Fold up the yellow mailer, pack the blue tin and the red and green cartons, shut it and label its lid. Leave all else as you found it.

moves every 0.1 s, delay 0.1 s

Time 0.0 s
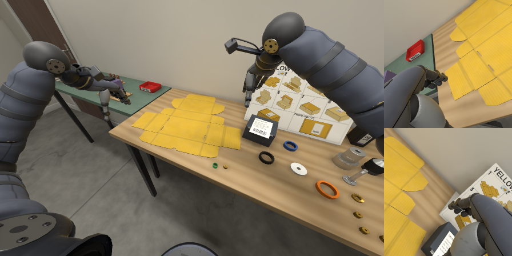C541 R550556360500600500527500596096t515488623i521606624m504606625r487607622l472604602e600542288 L428568355500600500473500404096t515512623i521394624m504394625r488393622l472396602e377570289 E516541

hold
R500498500 L500498500
R500494500e500494500 L500494500e500494500
R500487500e500487500 L500487500e500487499
R500481499e501481500 L500481499e499480499
R500477499e500478500 L500477499e500478501
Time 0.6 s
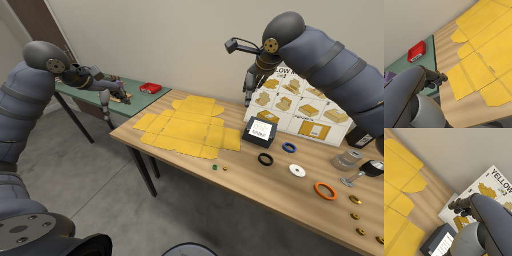C541 R550556360500600500527500596096t515488623i521606624m504606625r487607622l472604602e600542288 L428568355500600500473500404096t515512623i521394624m504394625r488393622l472396602e377570289 E516541

R500472499e498476500 L500473500e502477504
R500476500e499478500 L500476500e502479503
R500480500e500480500 L500479500e500480501
R500483500e500482500 L501482500e500481500
R500482500e500482500 L501482500e500482500
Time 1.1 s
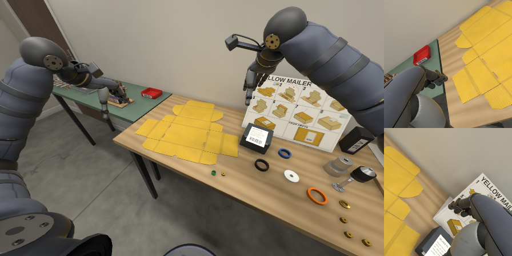C541 R550554360500600500527500596096t515488623i521606624m504606625r487607622l472604602e599541288 L428566355500600500473500404096t515512623i521394624m504394625r488393622l472396602e377570290 E516541

R500482500e500482500 L500482500e500482499
R500480500e500481500 L500480500e500481500
R500481500e500481500 L500481500e500480500
R500480500e500481500 L500480499e500481500
R501480500e501480500 L500480499e500480500
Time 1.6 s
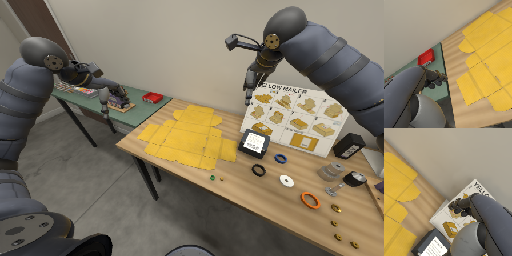C541 R550555361500600500526500596096t515488623i521606624m504606625r487607622l472604602e599541288 L428566355500600500473500404096t515512623i521394624m504394625r488393622l472396602e377570290 E516541

R500479499e501479500 L500479500e500479500
R500479499e501479500 L500479500e500478499
R500478500e500478500 L500478500e500477500
R500478500e500478500 L500478500e500478500
R500481500e501479500 L500481500e499479498
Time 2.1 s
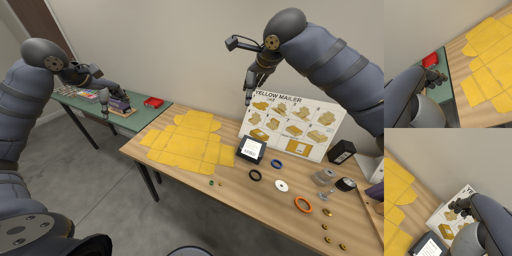C541 R550555361500600500527500596096t515488623i521606624m504606625r487607622l472604602e599542288 L428566355500600500473500404096t515512623i521394624m504394625r488393622l472396602e377571290 E516541

R500487500e502483499 L501486500e498482496
R501494500 L500493500e498489497
hold
R500499500 L500500500
hold
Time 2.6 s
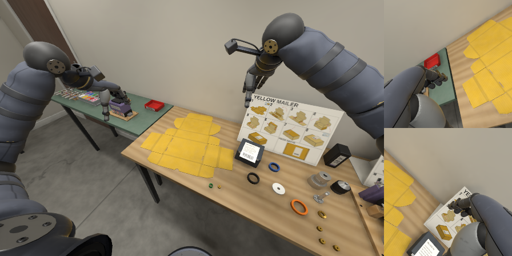C541 R551557361500600500527500596096t515488623i521606624m504606625r487607622l472604602e600542288 L428568355500600500473500404096t515512623i521394624m504394625r488393622l472396602e376570289 E516541

hold
hold
B498500503
B494500511
B489500524
B483499536
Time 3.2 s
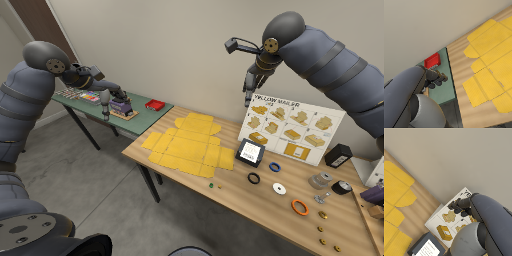C541 R550556360500600500527500596096t515488623i521606624m504606625r487607622l472604602e599541288 L428568355500600500473500404096t515512623i521394624m504394625r488393622l472396602e376570288 E516541

R496498498 L496498497 B477499547
B472499556
L498499497 B469498564
B465498571
R500499499 B463497575
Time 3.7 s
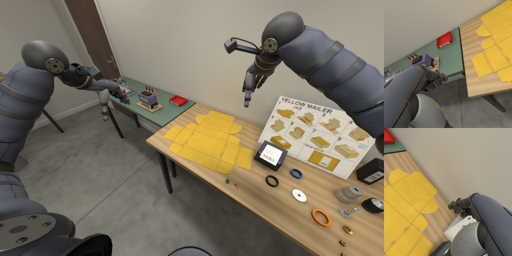C541 R550556361500600500527500596096t515488623i521606624m504606625r487607622l472604602e599541288 L427568355500600500473500404096t515512623i521394624m504394625r488393622l472396602e376570288 E516541

B461497577
R499499498 L500499498 B461497579
B460497578
L501499499 B462497577
B464497573
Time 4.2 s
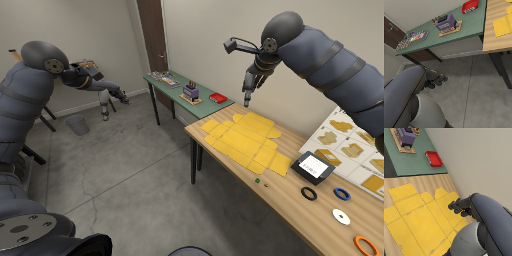C541 R550556361500600500527500596096t515488623i521606624m504606625r487607622l472604602e600541288 L427568355500600500473500404096t515512623i521394624m504394625r488393622l472396602e377570288 E516541

B467498566
B470498558
B475498550
R503500500 L503500501 B480499541
B485499529
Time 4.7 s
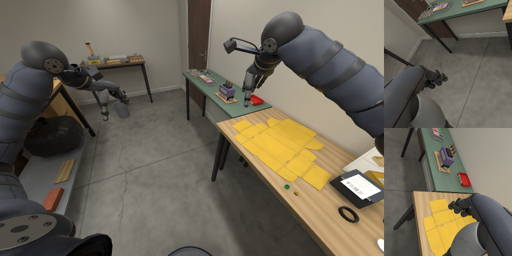C541 R550556361500600500527500596096t515488623i521606624m504606625r487607622l472604602e600541289 L427568355500600500473500404096t515512623i521394624m504394625r488393622l472396602e376570288 E516541

L503500502 B491499518
R503501502 B497499509
R503501501 L503500502 B504499505
B511500508
R501501502 B519500515
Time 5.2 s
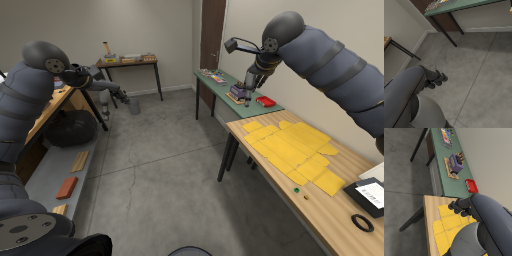C541 R550556360500600500527500596096t515488623i521606624m504606625r487607622l472604602e600541290 L428568355500600500473500404096t515512623i521394624m504394625r488393622l472396602e377570290 E516541

L499501502 B527500521
B534500527
L499501502 B541501532
R499501502 B547501536
B552502539
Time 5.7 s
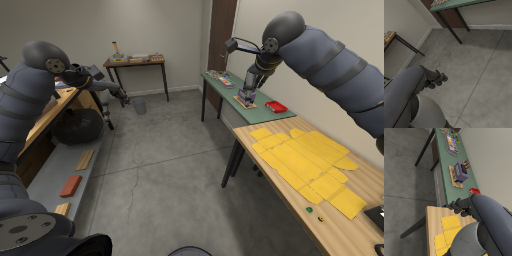C541 R550556361500600500527500596096t515488623i521606624m504606625r487607622l472604602e600541289 L428568355500600500473500404096t515512623i521394624m504394625r488393622l472396602e376570289 E516541

L500501501 B557502543
B562503546
B567503547
B570504549
B572504550
